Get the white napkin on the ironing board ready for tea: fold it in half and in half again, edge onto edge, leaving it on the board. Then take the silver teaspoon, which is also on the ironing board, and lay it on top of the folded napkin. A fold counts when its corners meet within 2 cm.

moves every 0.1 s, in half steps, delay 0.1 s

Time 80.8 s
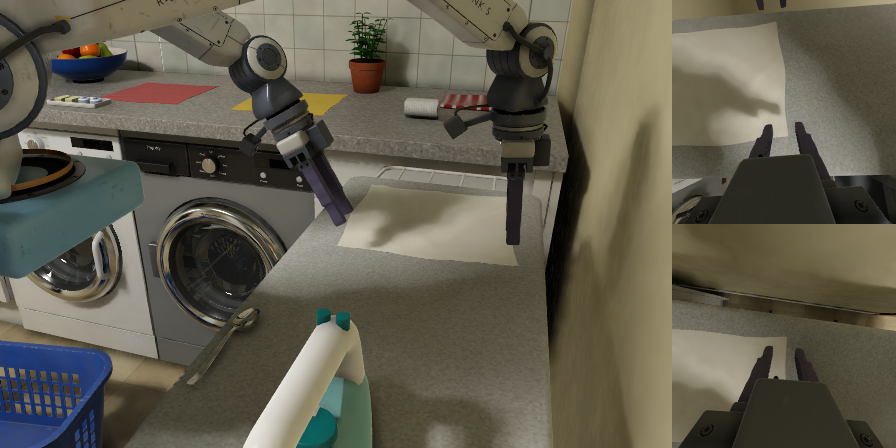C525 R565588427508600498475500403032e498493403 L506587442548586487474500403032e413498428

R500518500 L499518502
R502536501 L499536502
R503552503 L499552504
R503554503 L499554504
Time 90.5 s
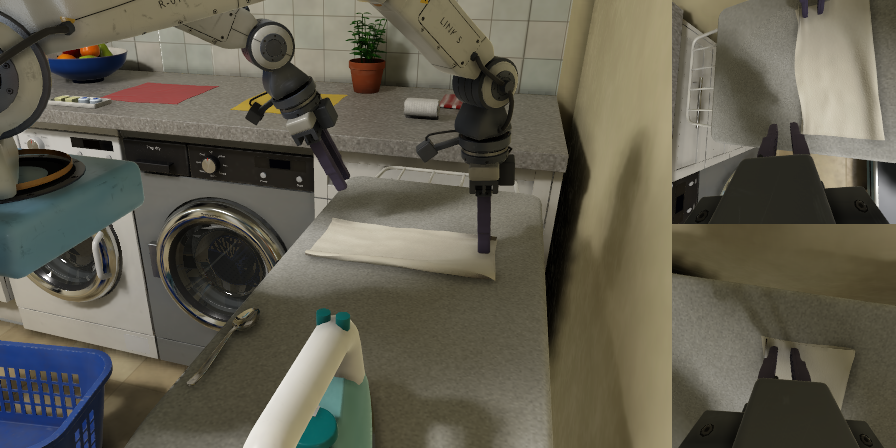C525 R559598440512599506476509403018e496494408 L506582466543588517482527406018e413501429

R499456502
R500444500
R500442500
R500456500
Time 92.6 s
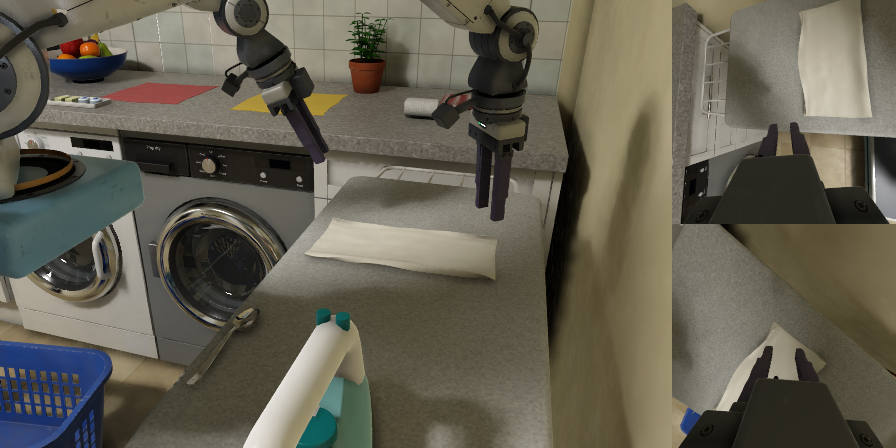C525 R559583438505600508535505406033e495488404 L495571469544588517482527406018e406483431

R499504485497448503500 L454486515
R499504487495450502500 L454488515
R499506487496450500500 L454490515
R497508486496450500503 L454492515
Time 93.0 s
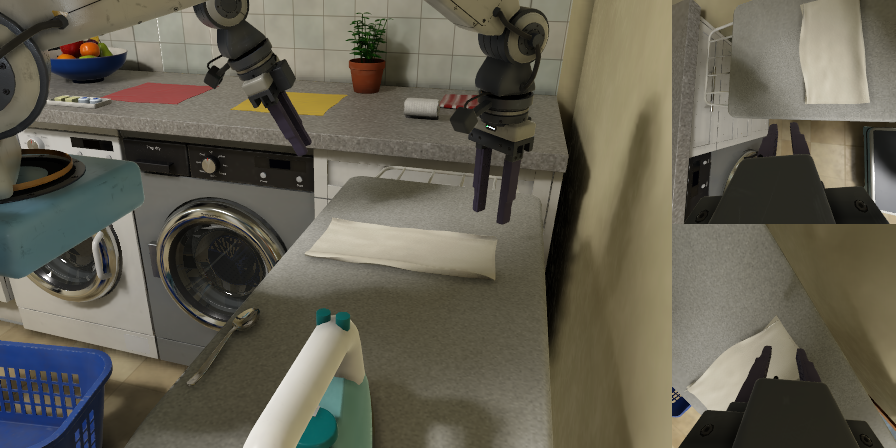C525 R559584435502600507560504420036e496489404 L488568471544588517482527406018e401477432

R499508487497450503500 L452494514
R499510487497450503500 L452494514
R500510489497450503500 L454494515
R499512491496450500500 L454494515
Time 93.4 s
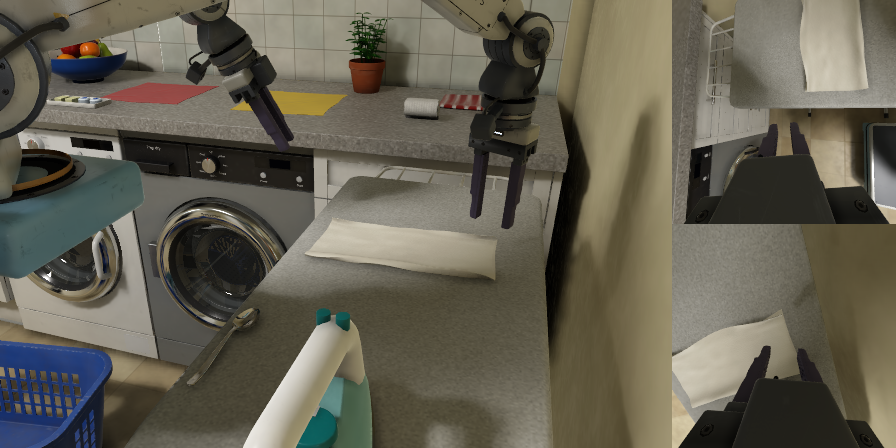C525 R558585433499600505580504440039e498491403 L480567474543588517482527406018e397472433

R498512493496450500500 L454496515
R500512496495454502500 L456498514
R500510496497460503500 L463498512
R501510498497468501500 L469498510500500500500
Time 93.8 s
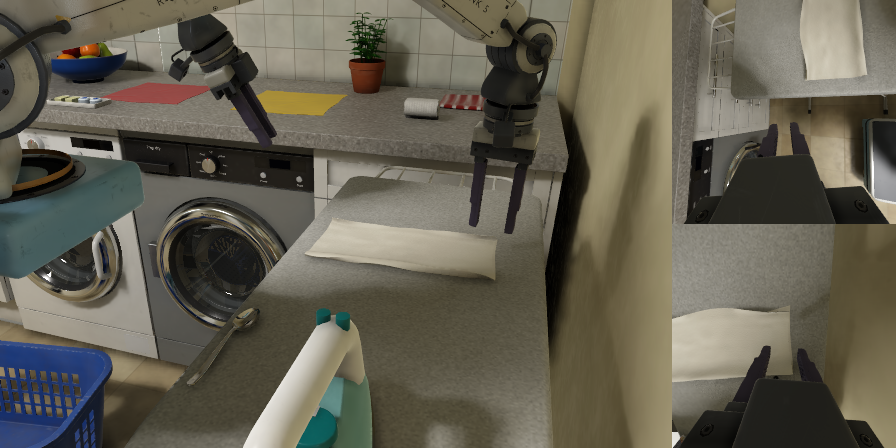C525 R558587432498600502592503461039e498493403 L474567476544588517482527406018e394469434

R499506497499478502500 L481498506
hold
R500500500500496500500
hold
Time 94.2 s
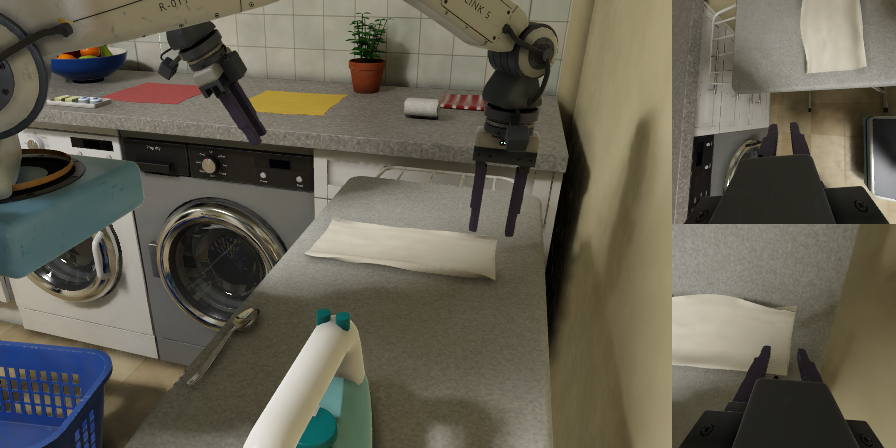C525 R558588432496600501597504475039e499495404 L470567477544588517482527406018e392467434

hold
hold
R500518500
R500538500
R500552500
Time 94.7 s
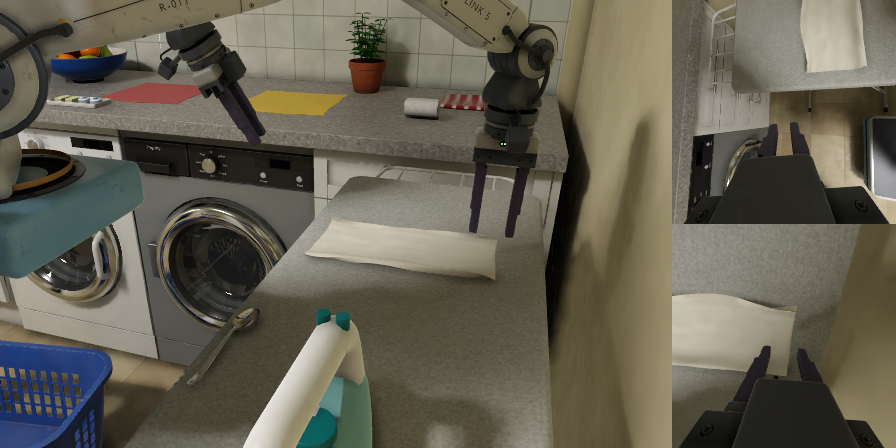C525 R558590432496600501597504475039e499497404 L470567477544588517482527406018e392467434

R500554500
R500546500
R500538500
R500524500
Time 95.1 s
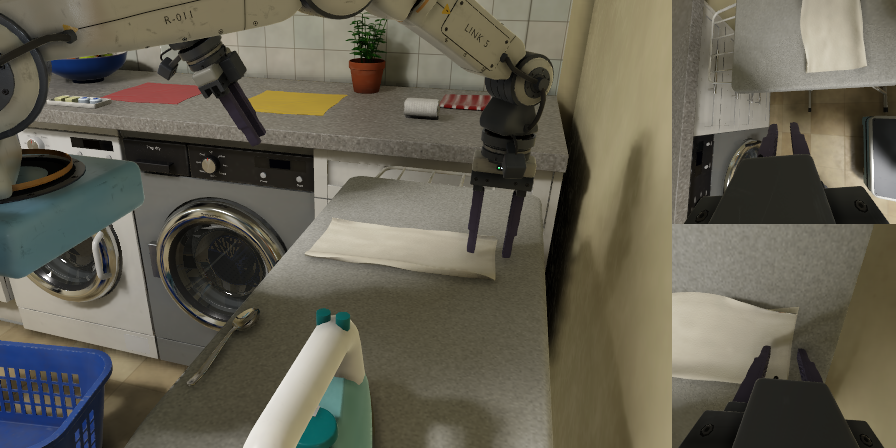C525 R558598432496600501597504475039e500502405 L470567477544588517482527406018e392467434

hold
hold
hold
R496506500500500500493
R490508503500500500485
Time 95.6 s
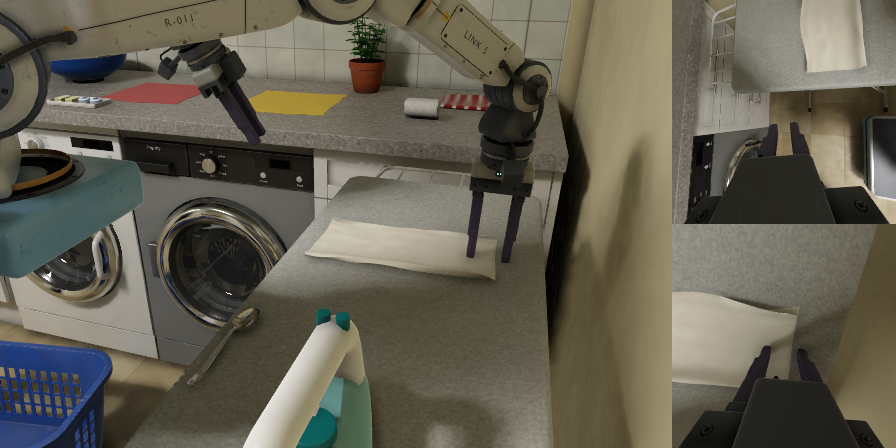C525 R558599432497600501597503475038e500502405 L470567477544588517482527406018e392467434

R486508503
R486508503500500500490
R483508504499500502490
R486508503499500502494
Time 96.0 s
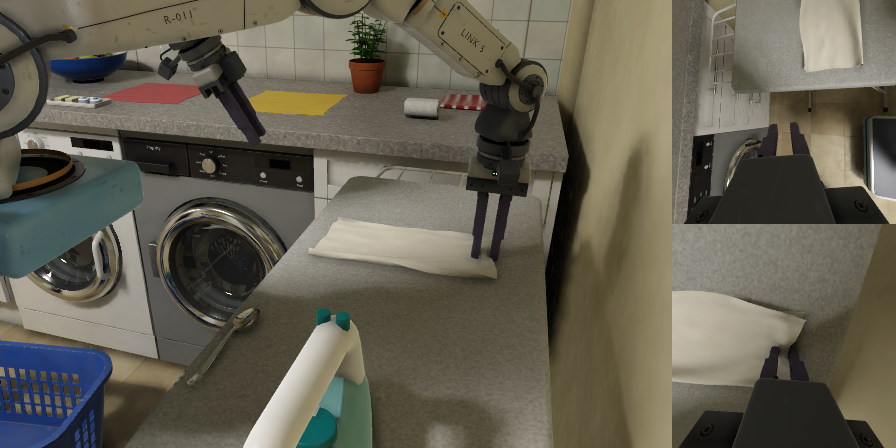C525 R557599432497600501597503475012e500500405 L470567477544588517482527406018e392467434

R483508504
R484508503500500500495
R482508504
R482508504
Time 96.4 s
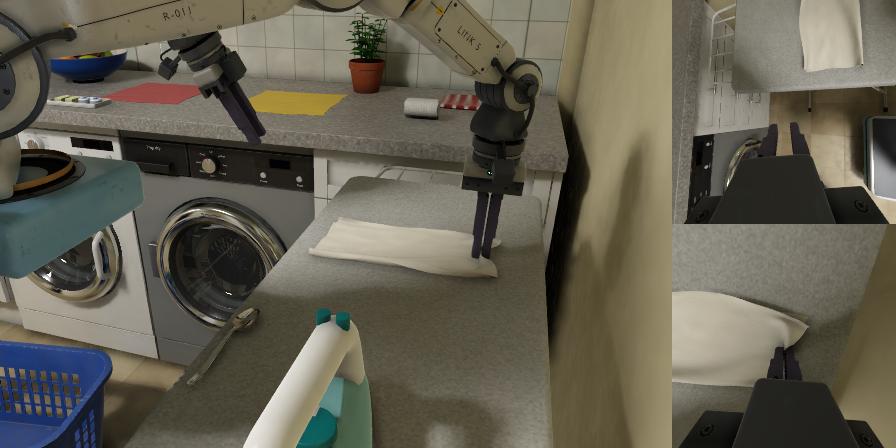C525 R555599433497600501597503475002e499498406 L470567477544588517482527406018e392467434

R484508503
hold
hold
hold
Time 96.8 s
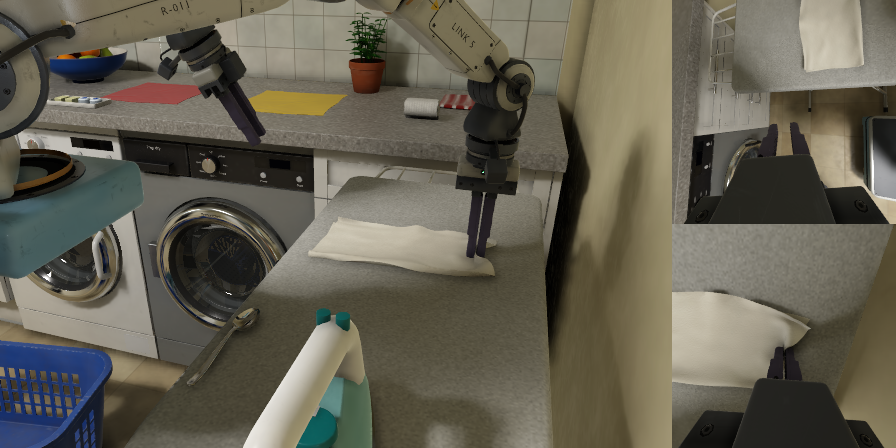C525 R554599433498600501597503475002e498497406 L470567477544588517482527406018e392467434

hold
hold
R484492503
R473476505
R456456509
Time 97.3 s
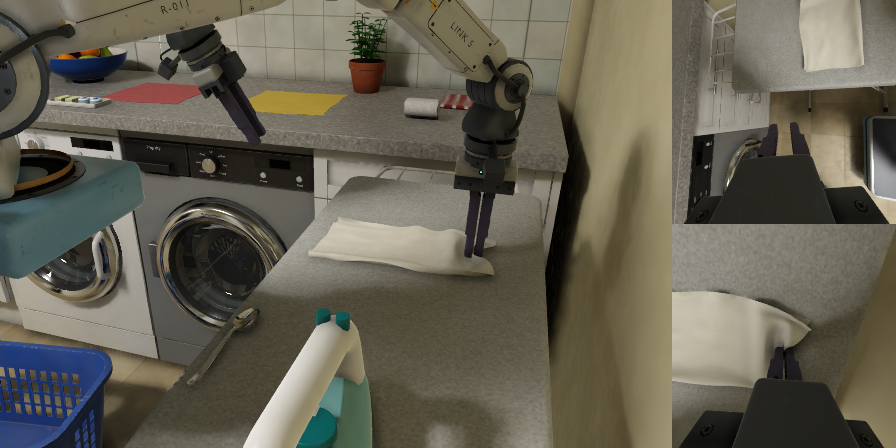C525 R552598434497600501597503475002e498495406 L470567477544588517482527406018e392467434

R444440513
R426438519
R414442523500500500500
R405456526
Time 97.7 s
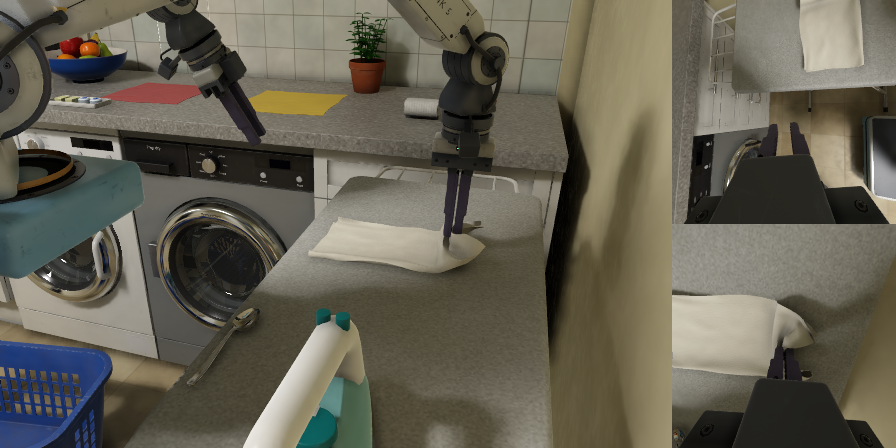C525 R542589436497600501597503475002e491482407 L470567477544588517482527406018e392467434

R404468524
R411484522500500500500
R425492519
R451498511
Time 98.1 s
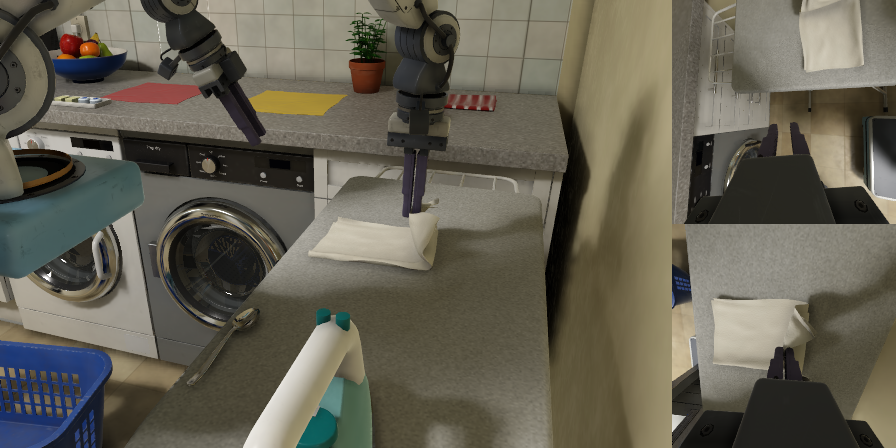C525 R527585440498600501597502475002e483472409 L470567477544588517482527406018e392467434

hold
R490500503
hold
hold
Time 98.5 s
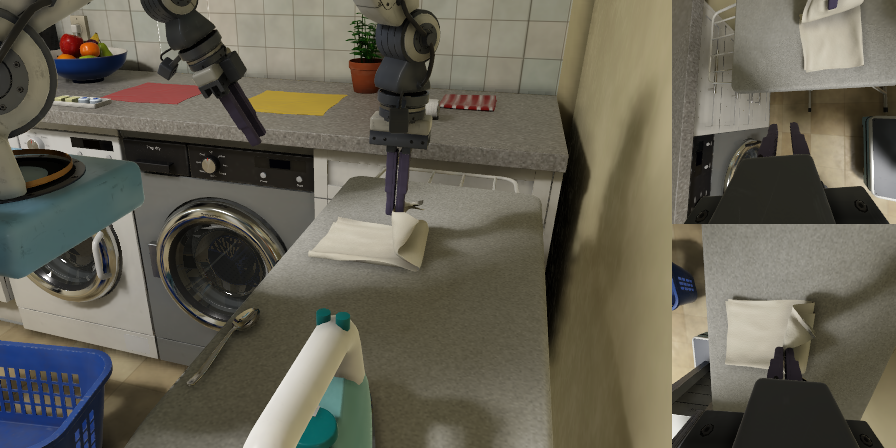C525 R524585441498600501597503475002e481471410 L470567477544588517482527406018e392467434

hold
R478504507
R455510513499502497500
R428516520
R416524524499504497500
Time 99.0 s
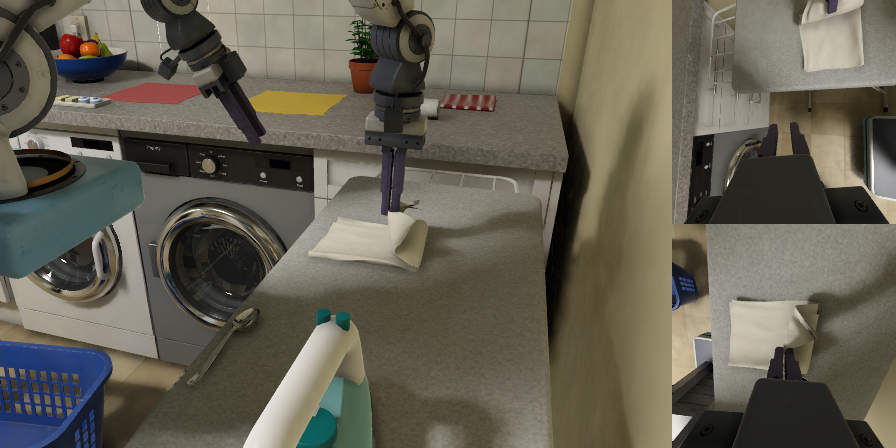C525 R521585442498600501597502475002e480470410 L470567477544588517482527406018e392467434

R419536523499504497500
R431546519
R450550513
R469546508500502500516
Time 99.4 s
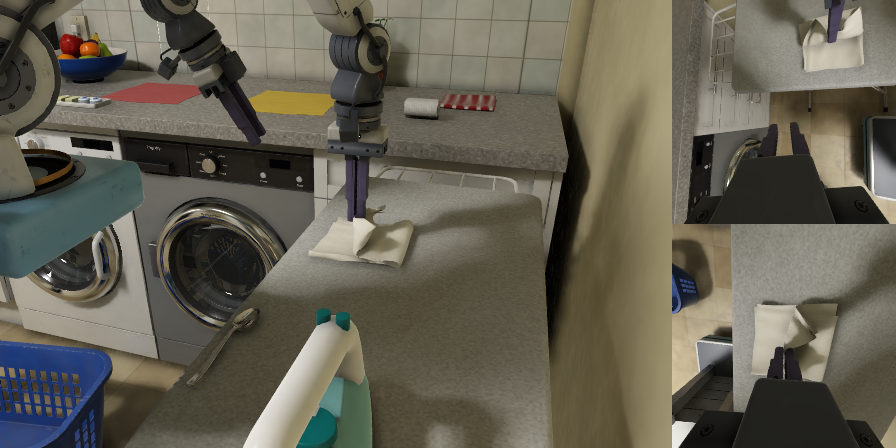C525 R509590445500600500596500473002e475469415 L470567477544588517482527406018e392467434

R484532503
R493516502
R497506501
R495502502
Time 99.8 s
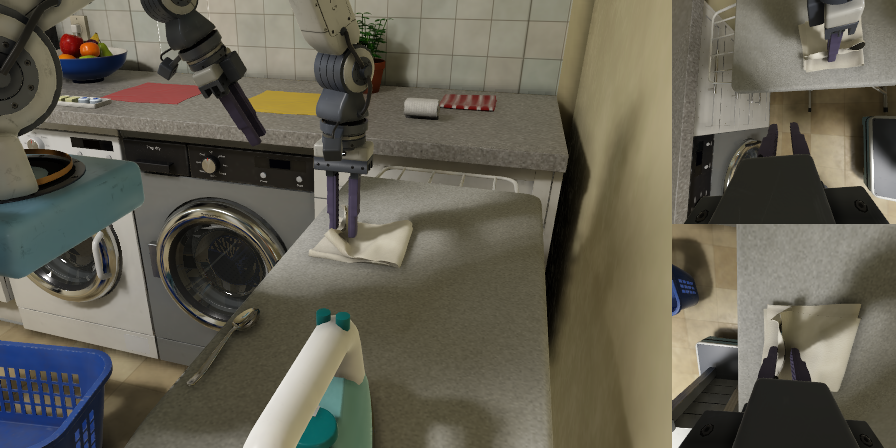C525 R505596446500600500596500472018e475471418 L470567477544588517482527406018e392467434

R478502507
R459502512
R447502516
R445504516
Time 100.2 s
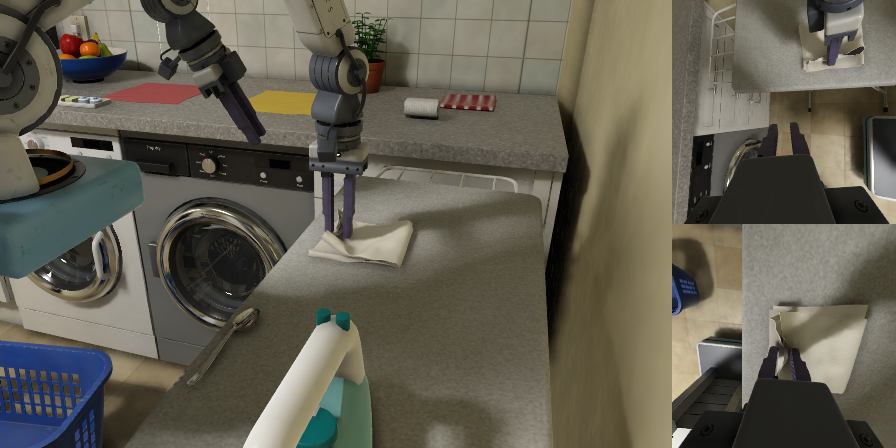C525 R502597447500600500596500472018e474471419 L470567477544588517482527406018e392467434

R462508511
R478514507
R493512502
R497506501
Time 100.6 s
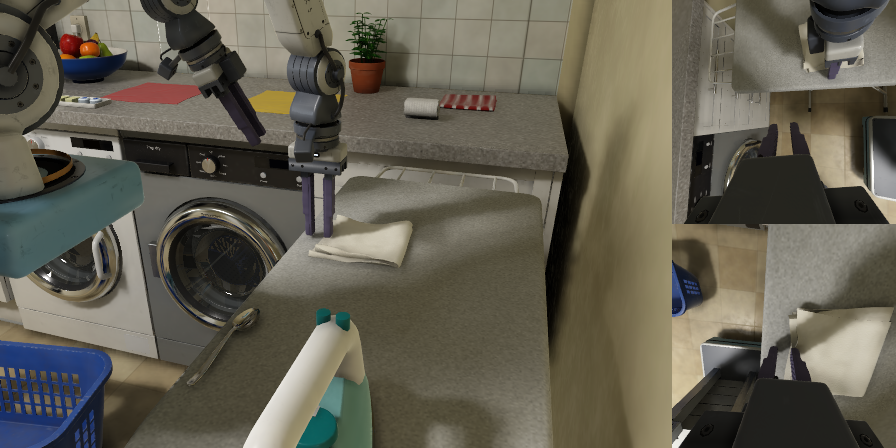C525 R495598449500600500596500472018e471471422 L470567477544588517482527406018e392467434

R498486499
R498468499
R498444499
R500428500
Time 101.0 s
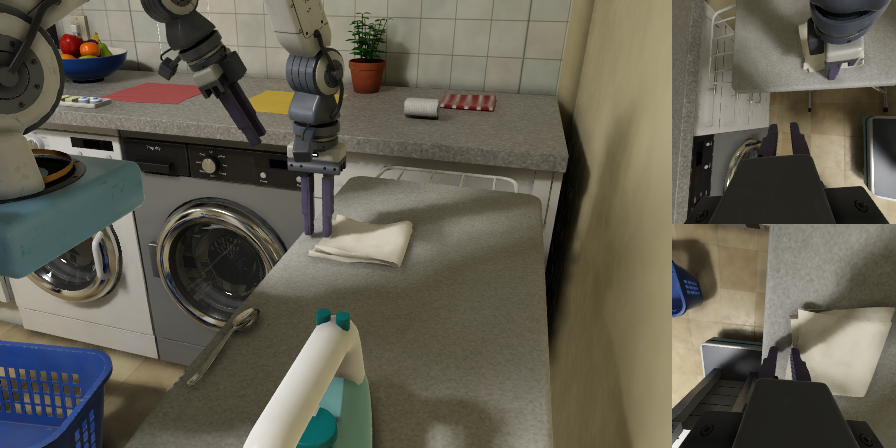C525 R495596449500600500596500472018e469468420 L470567477544588517482527406018e392467434

R500430500
R500440500
R500460500
hold
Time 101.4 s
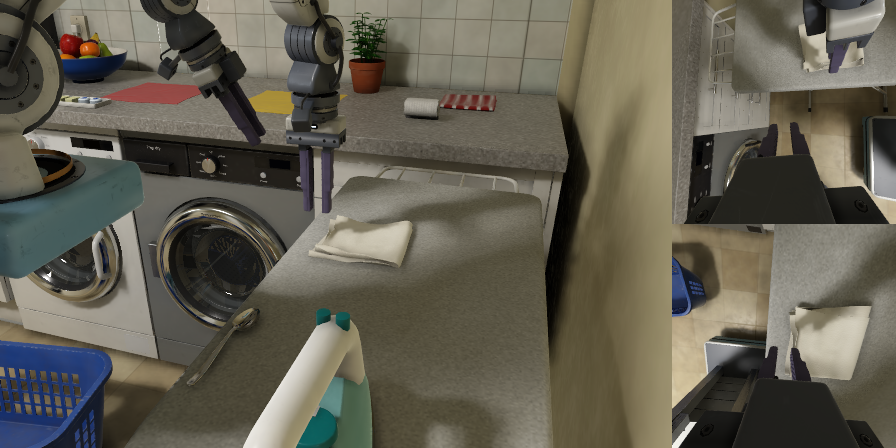C525 R495585449500600500596500472018e465462416 L470567477544588517482527406018e392467434

hold
hold
hold
R491496473496500500500
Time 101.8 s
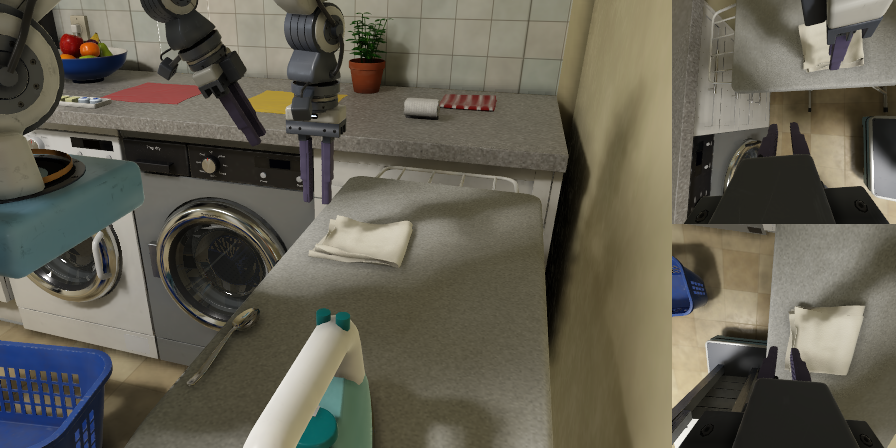C525 R495583449500600500596500472018e465461416 L470567477544588517482527406018e392467434

R480494445490502503503
R469492412485502505500
R462490392481502506500
R458490379478502507500
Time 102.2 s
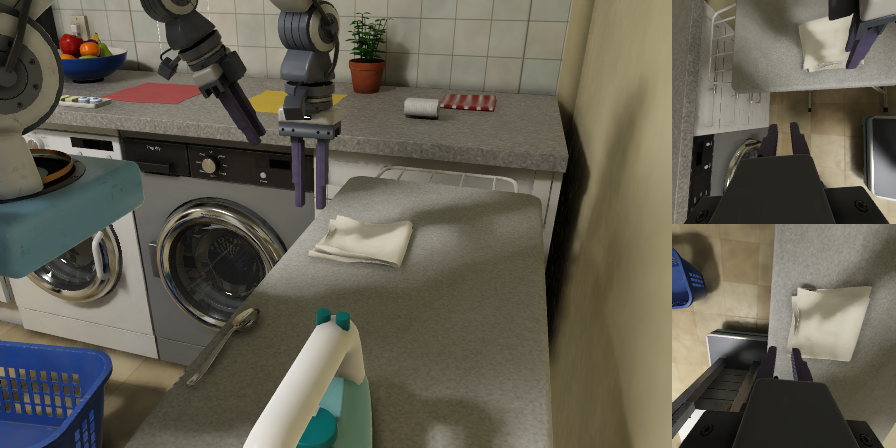C525 R492583440498600495596500471021e464459413 L470567477544588517482527406018e392467434

R453490374476504508503
R453492369476504508500
R453492369476504508500
R453494369476504508500
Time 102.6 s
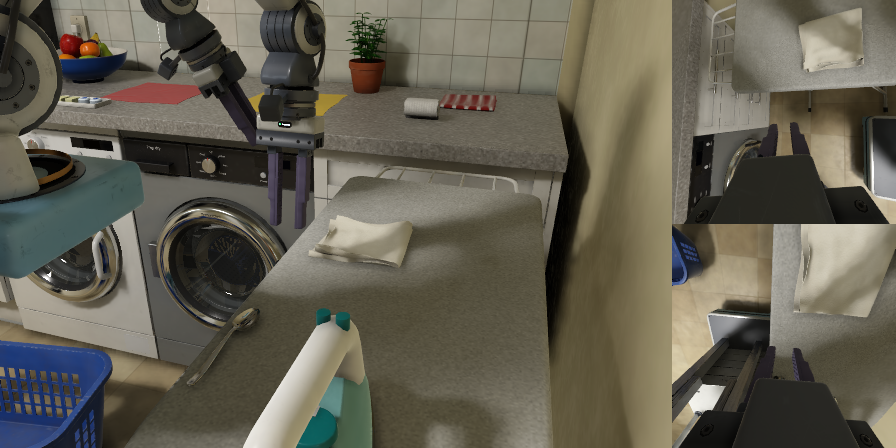C525 R484581417493598481595500469024e462454406 L470567477544588517482527406018e392467434

R453496369476502508503
R453500369475502510500
R453504369475502510500
R455510376476504508500
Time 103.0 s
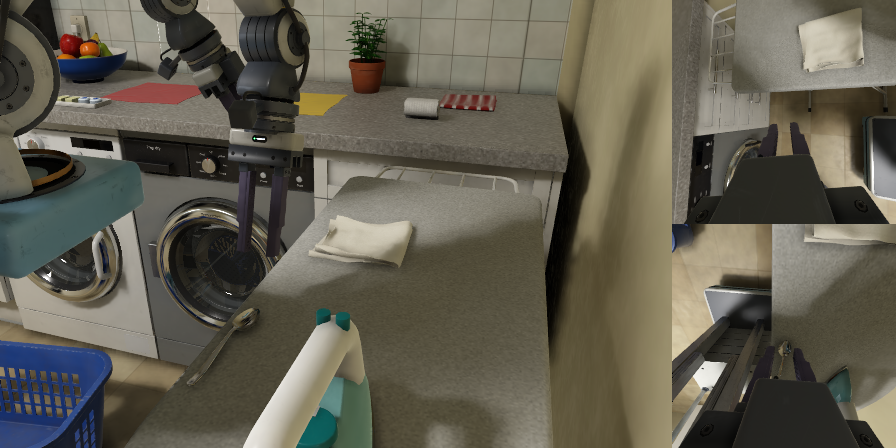C525 R476581396488594468595501468027e463452401 L470567477544588517482527406018e392467434

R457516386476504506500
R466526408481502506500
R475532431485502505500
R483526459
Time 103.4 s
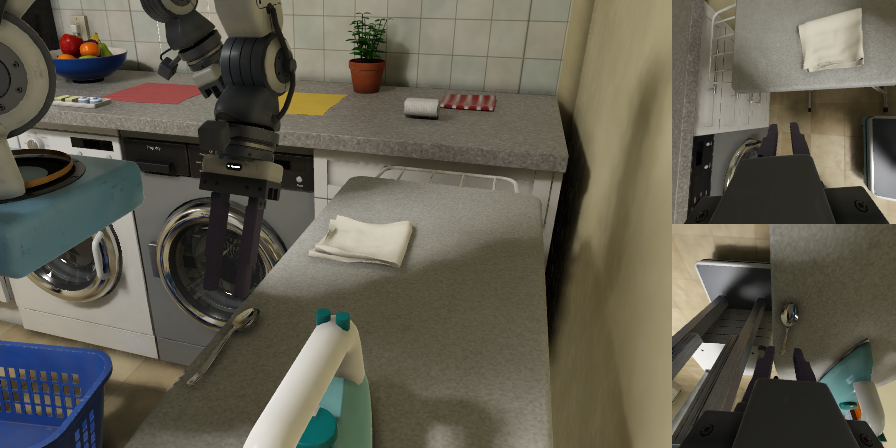C525 R471584380485590458594500466027e469455400 L470567477544588517482527406018e392467434

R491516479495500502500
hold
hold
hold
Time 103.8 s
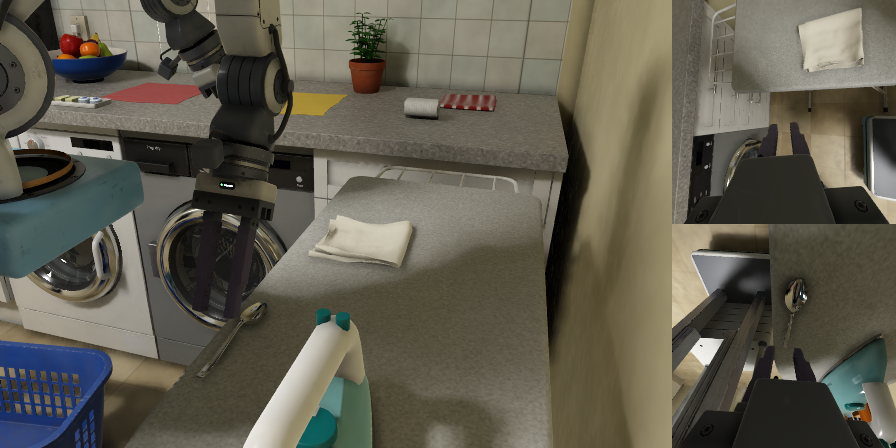C525 R469586377484588456594501466027e472457400 L470567477544588517482527406018e392467434

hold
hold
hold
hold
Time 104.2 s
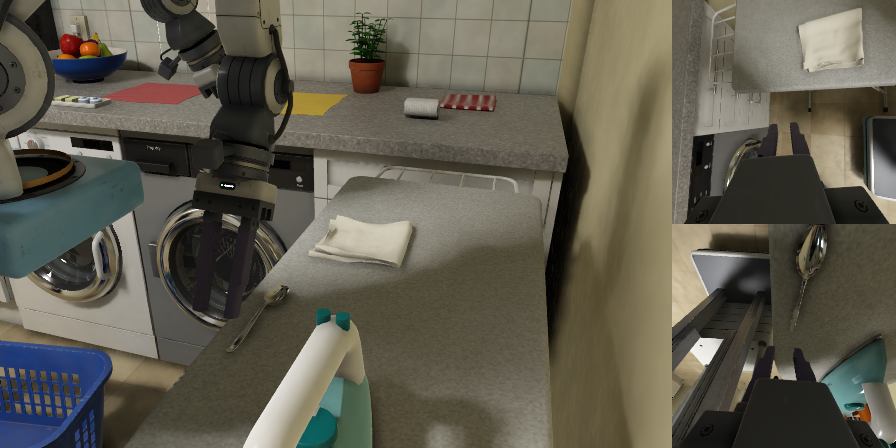C525 R469586377484588456594501466027e472457400 L470567477544588517482527406018e392467434

hold
hold
R511508515508502496500
R520516531515502493500
R530528545525504490500
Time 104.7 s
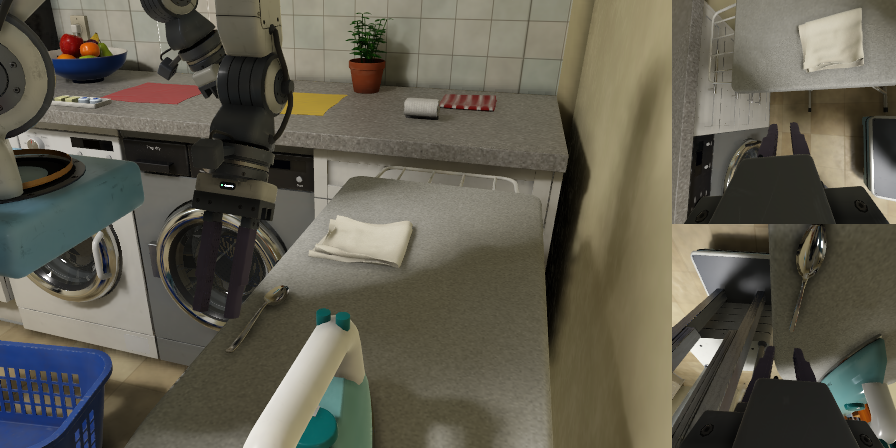C525 R470587378484589458594500465027e472457400 L470567477544588517482527406018e392467434

R532536551529504490500
R529540547525504490500
R523542541518502492500
R517538530510502495500
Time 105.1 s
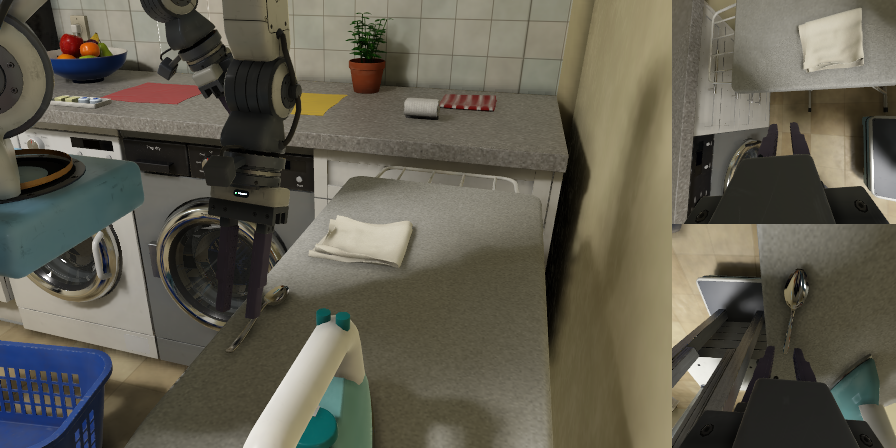C525 R475592385488595470593500464027e474458400 L470567477544588517482527406018e392467434

R510534519
R505522508
hold
hold
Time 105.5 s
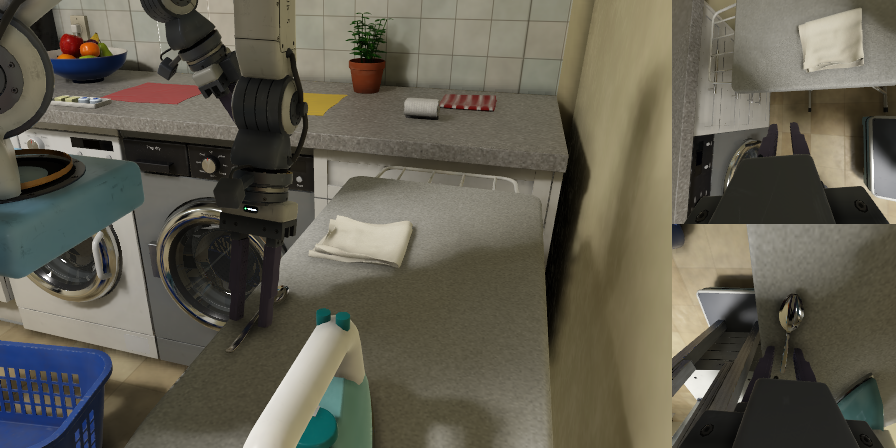C525 R477598389490596474593500463027e478463402 L470567477544588517482527406018e392467434

hold
R500500500
hold
R500500500500500500496
hold
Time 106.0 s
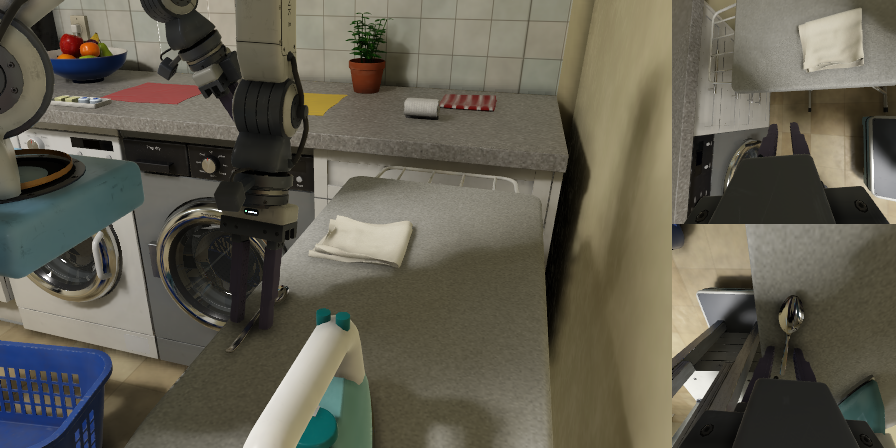C525 R477598389490596474593500463027e478463403 L470567477544588517482527406018e392467434

R500500500500500500496
hold
R500500500500500500496
hold
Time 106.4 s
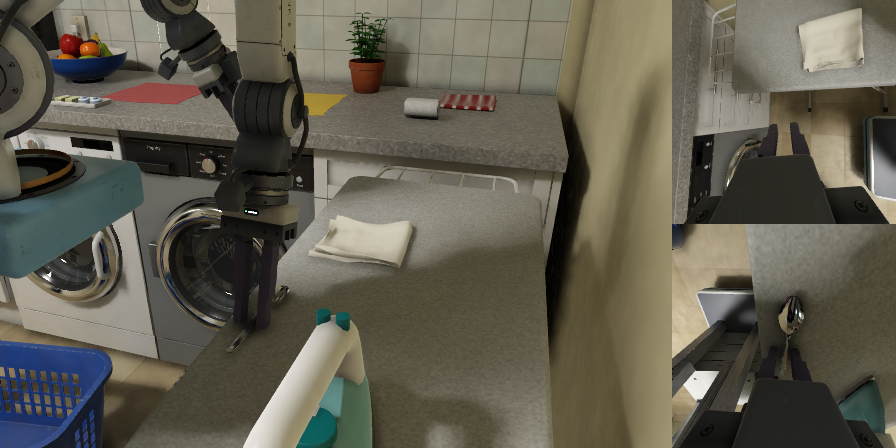C525 R477598389490596474593500463015e478463403 L470567477544588517482527406018e392467434

R500500500500500500496
hold
R500500500500500500497
hold
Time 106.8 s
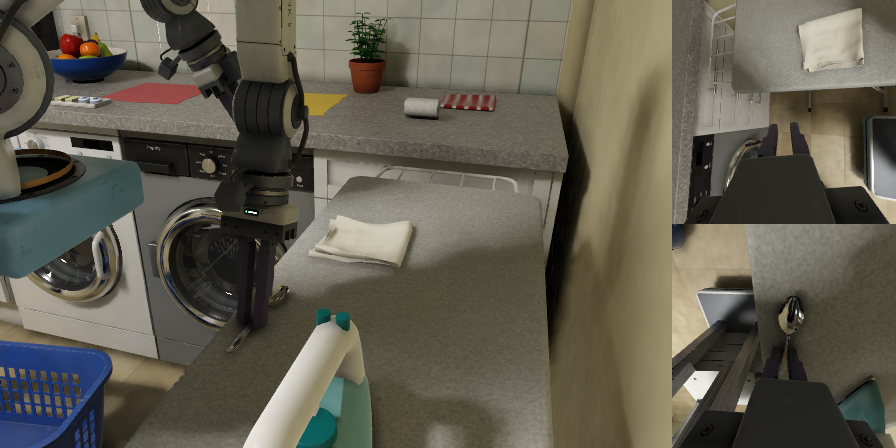C525 R477598389490596474593500463007e478463403 L470567477544588517482527406018e392467434

R500500500500500500497
hold
hold
hold
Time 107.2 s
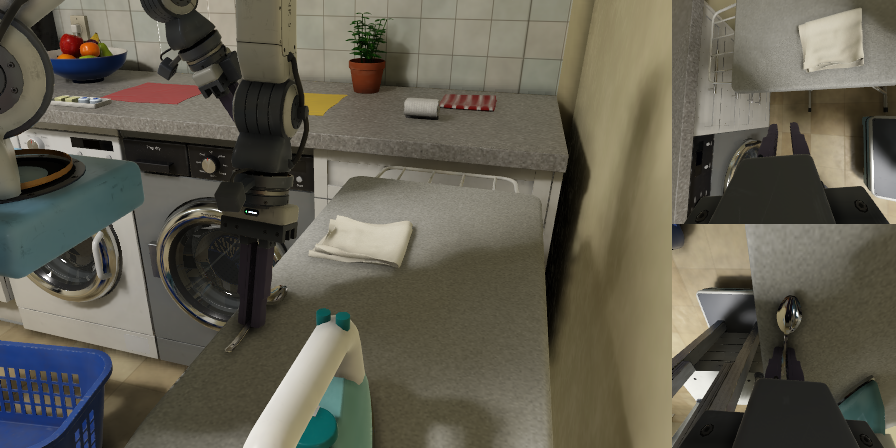C525 R477598389490596474593500463006e478463403 L470567477544588517482527406018e392467434

R505480504
R508462512
R521446529500508500500
R530440550500516500500
R545442574500526500500
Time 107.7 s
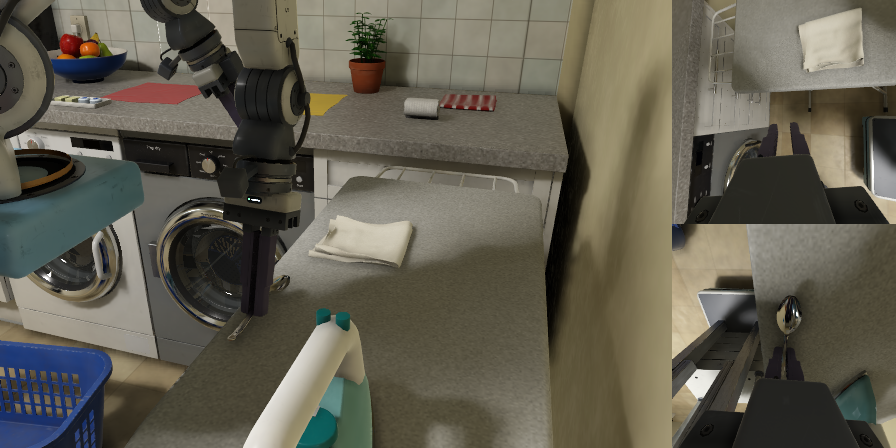C525 R479592392489596474592500461006e473458401 L470567477544588517482527406018e392467434

R553448592500532500500
R561460604502534501506
R566470610502536501500
R569480611502536501500
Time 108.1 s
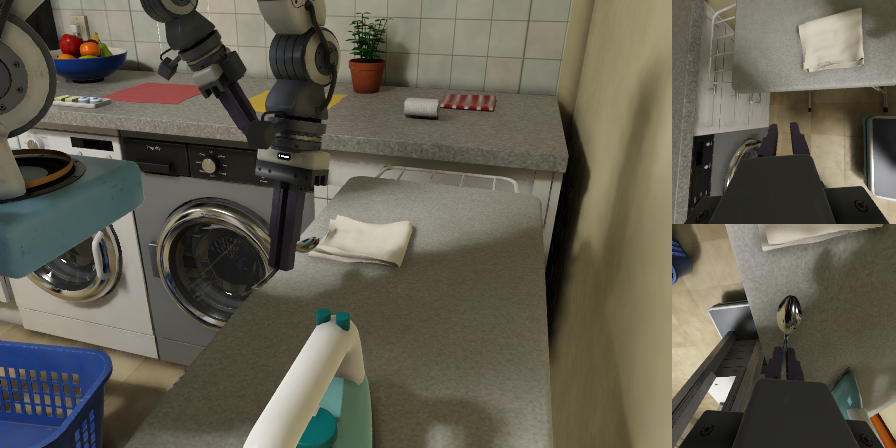C525 R487584406485596476584500446006e471457403 L470567477544588517482527406018e392467434

R569486613500536500500
R570496614500536500500
R569502611500536500500
R566510604503534499500
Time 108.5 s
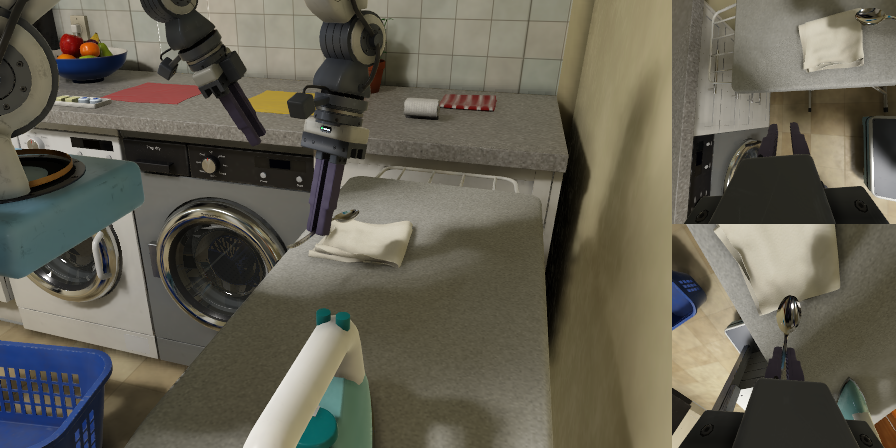C525 R499582424480596480572500430006e475465410 L470567477544588517482527406018e392467434

R558516595503532499500
R547526575503526499500
R535532556500522500500
R520526533
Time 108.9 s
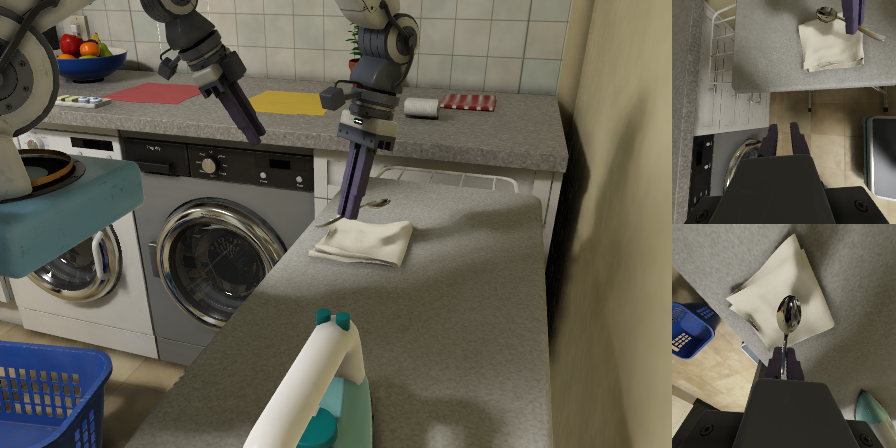C525 R508585439477596484559500419006e480475416 L470567477544588517482527406018e392467434

R511514517
hold
hold
hold
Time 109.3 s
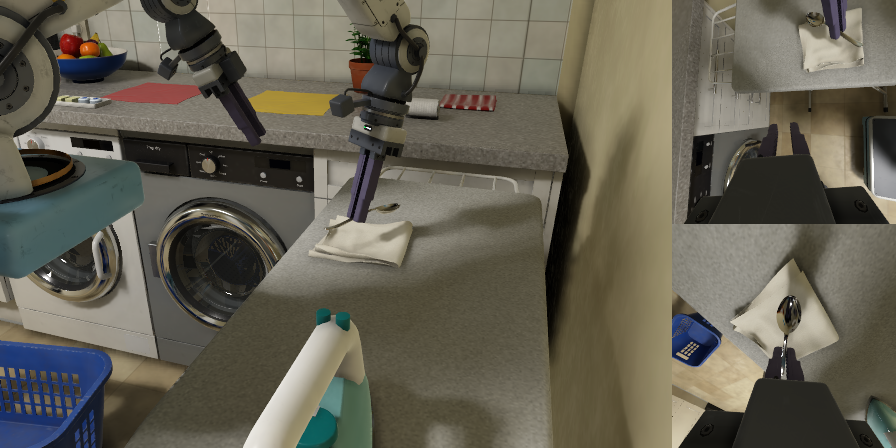C525 R510588442477596485555500417006e482478417 L470567477544588517482527406018e392467434

R500514500
R500528500
R500538500
R500540500
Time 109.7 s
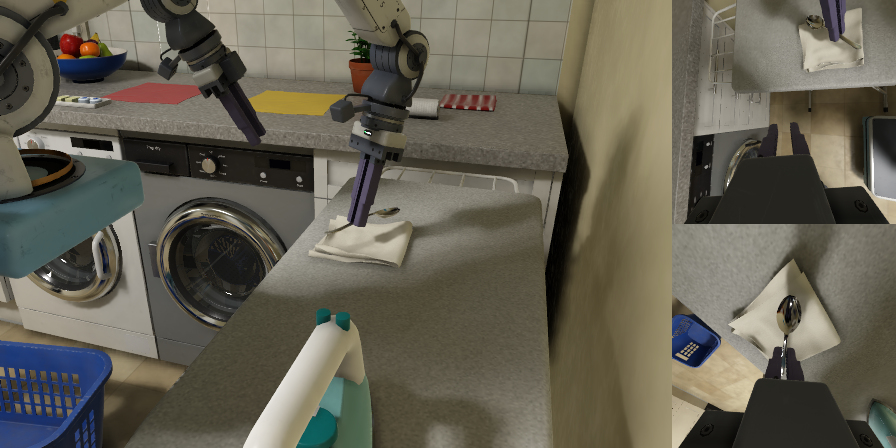C525 R510591442477596484555500417006e483480418 L470567477544588517482527406018e392467434

R500536500501500498500
R500530500
hold
R500510500
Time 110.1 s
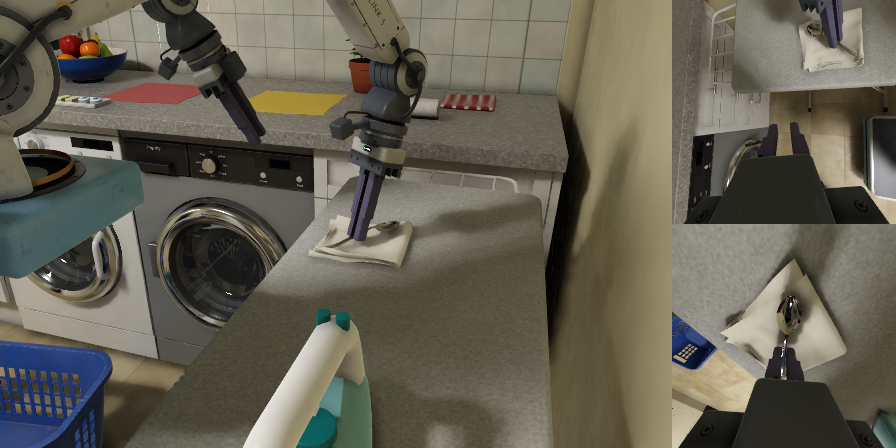C525 R510596442477596485555500417006e484483419 L470567477544588517482527406018e392467434

hold
hold
hold
R498500499500500500518
hold
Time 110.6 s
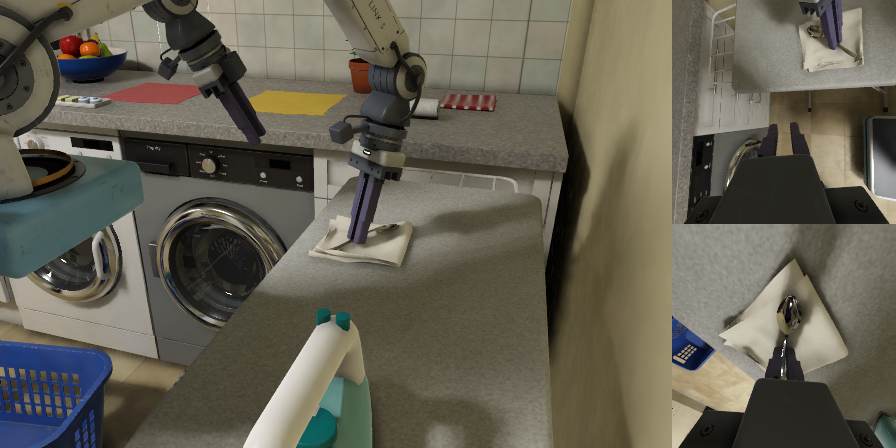C525 R510597442477596485555500417006e484483419 L470567477544588517482527406018e392467434

hold
hold
R500496500
R500476500
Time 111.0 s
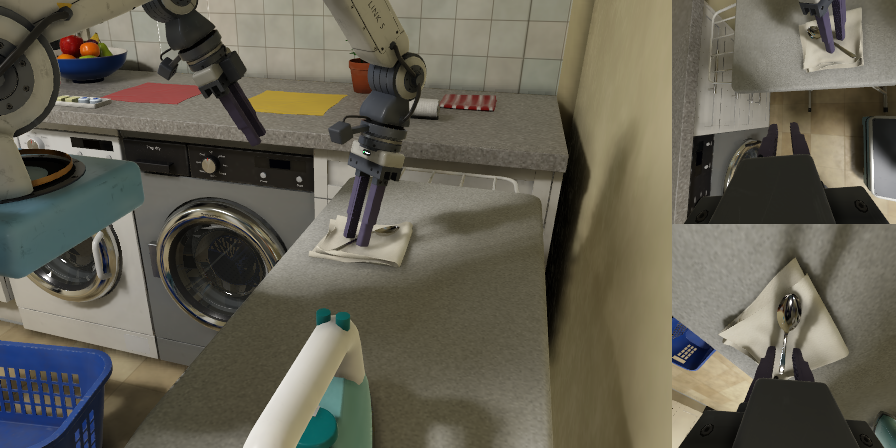C525 R509597442477596485555500417024e484483419 L470567477544588517482527406018e392467434

R499454497
R495424496
R490404492
R485388488
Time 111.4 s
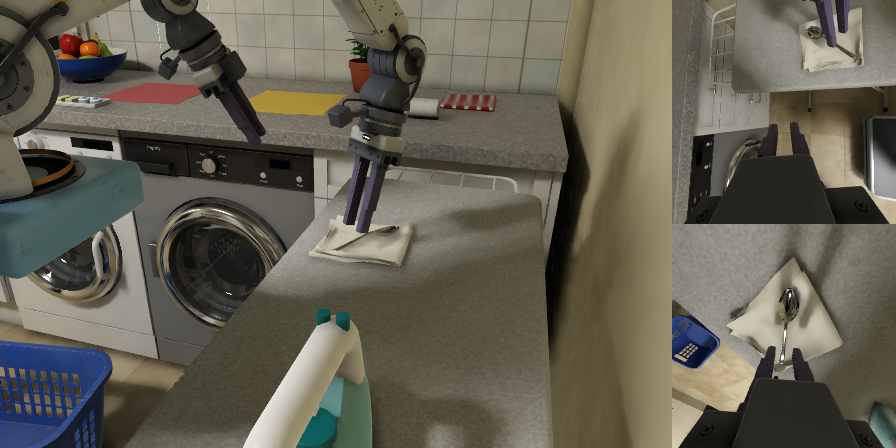C525 R509587441477596485555500417024e481476416 L470567477544588517482527406018e392467434

R480384484
R479392481
R477410481
R484440485
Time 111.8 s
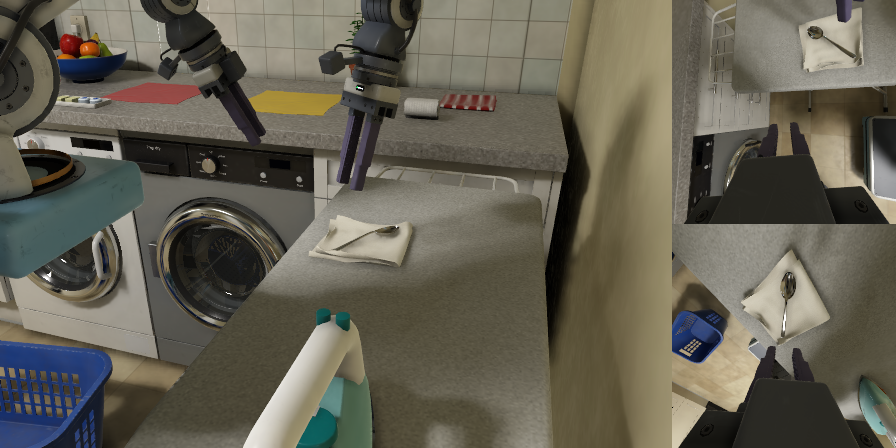C525 R506570439478596485555500417024e474465411 L470567477544588517482527406018e392467434

hold
R497488497
hold
hold
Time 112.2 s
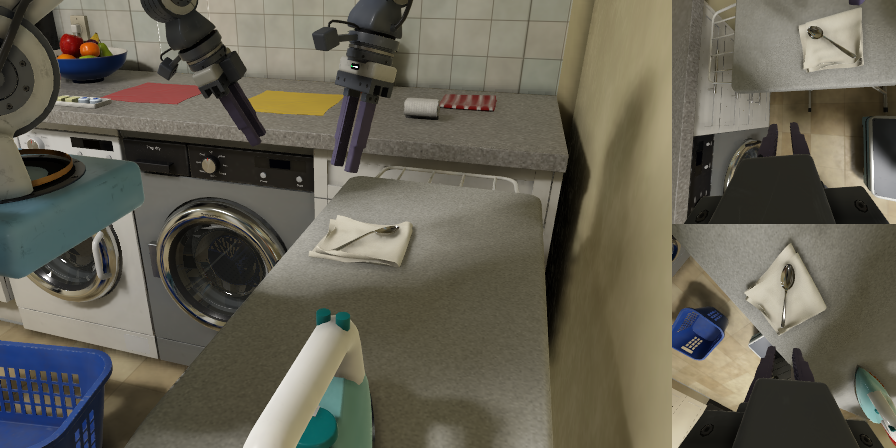C525 R505566438477596485555500417024e472462409 L470567477544588517482527406018e392467434

hold
hold
hold
hold
